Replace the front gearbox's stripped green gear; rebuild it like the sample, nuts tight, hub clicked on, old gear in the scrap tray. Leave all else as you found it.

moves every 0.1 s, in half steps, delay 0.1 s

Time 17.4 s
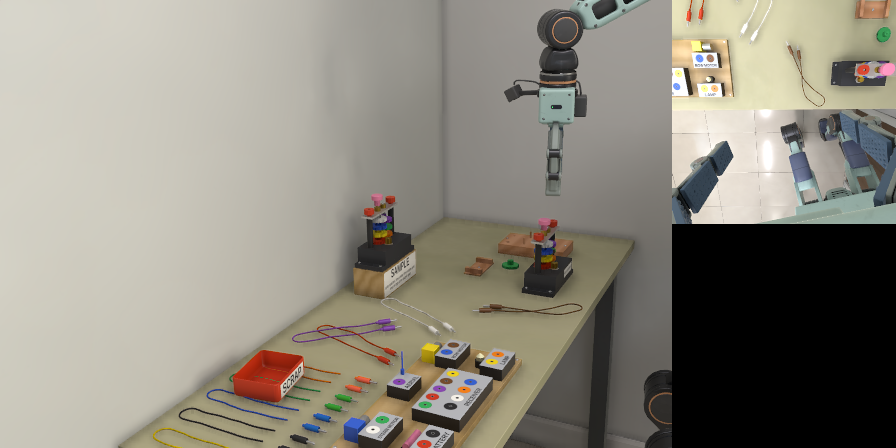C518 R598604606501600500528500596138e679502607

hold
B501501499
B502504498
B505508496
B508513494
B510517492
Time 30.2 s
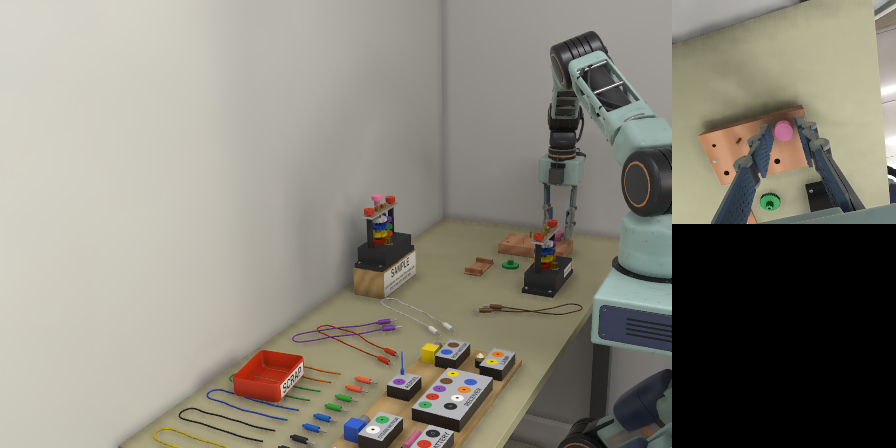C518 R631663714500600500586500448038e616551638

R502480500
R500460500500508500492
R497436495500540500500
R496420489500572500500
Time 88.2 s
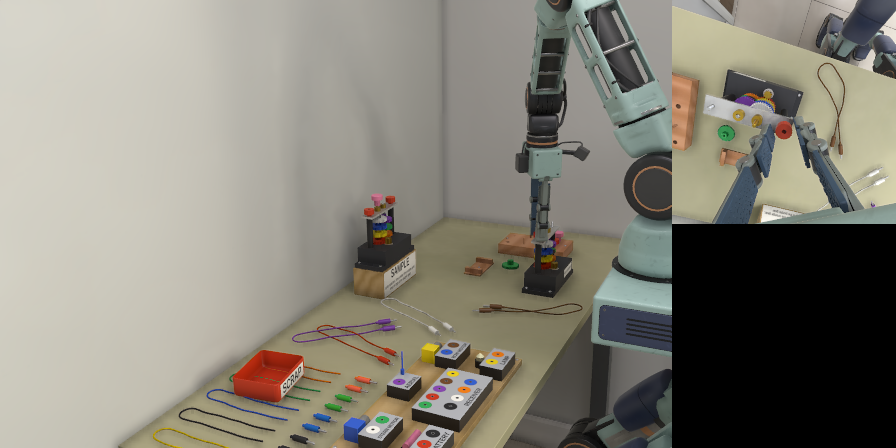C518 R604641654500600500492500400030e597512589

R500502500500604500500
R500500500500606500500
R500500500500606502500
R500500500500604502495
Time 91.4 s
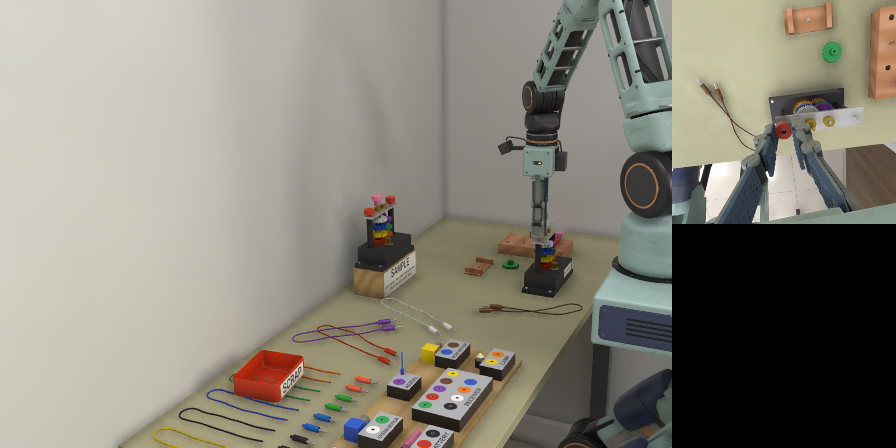C518 R604641654501600499530500595020e616508593

R498500500500396500500
R500500500500398500500
R500502500500398500500
R500502500500398500500
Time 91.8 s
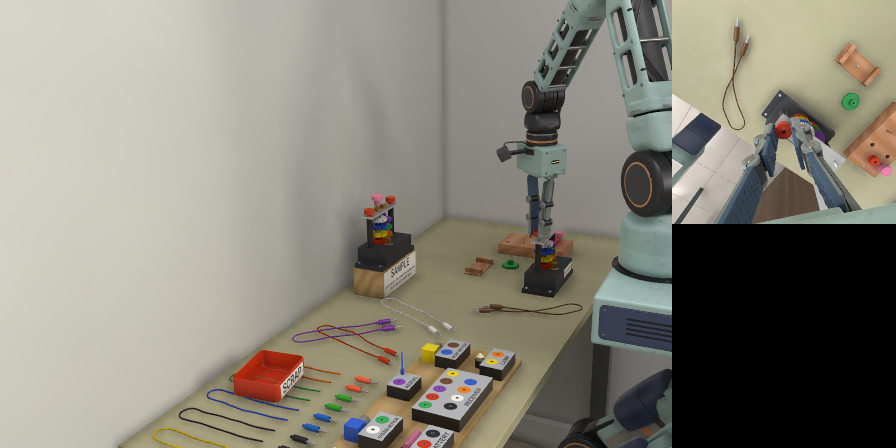C518 R604641654500600500454500589020e620508594

R500500500500398500500
R500500498500398500500
R500500498500396500500
R500500500500406498500
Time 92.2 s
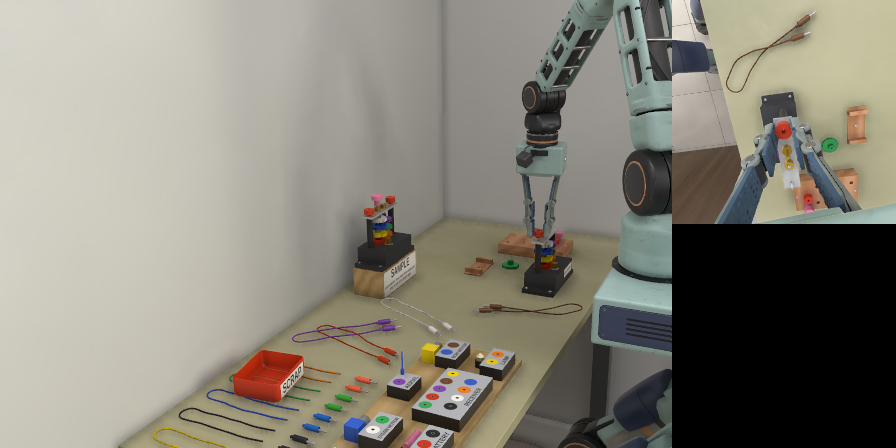C518 R604641654500600500405500530020e624508595

R500500500500442500500
hold
R498500500500498500500
hold
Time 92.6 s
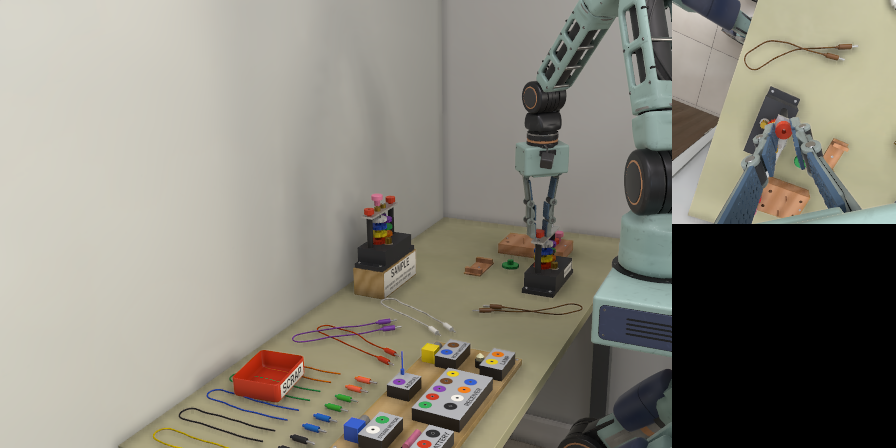C518 R604641654500600500401500486020e627508596

R500500500
R500498500
R500484500500506500500
R501470504500516500500
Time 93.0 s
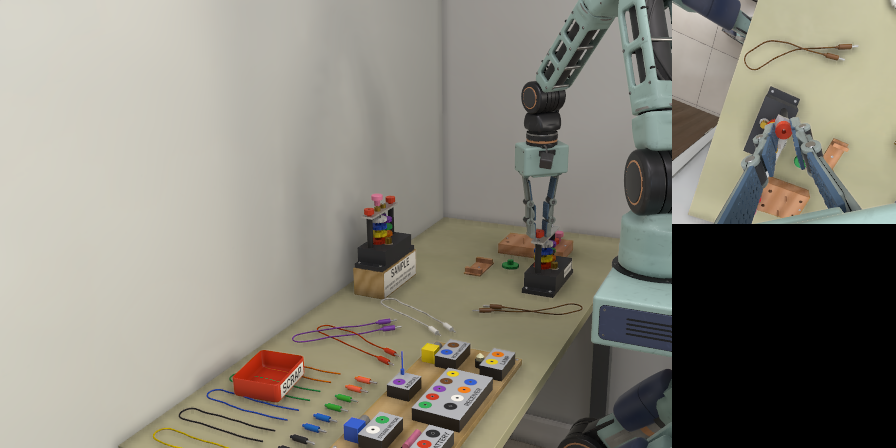C518 R603641654500600500401500486020e626508596

R507458517500542500500
R515454533500570502500
R520462548500588502500
R525478557498594500500
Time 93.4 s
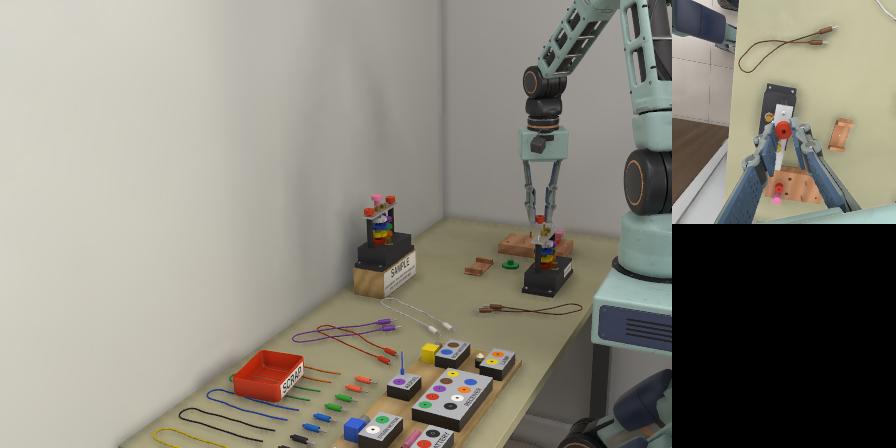C518 R605632658500600500402500517020e626507592

R525492559498594500500
R525498557500596500500
R524504553502594500500
R522510552502596500500
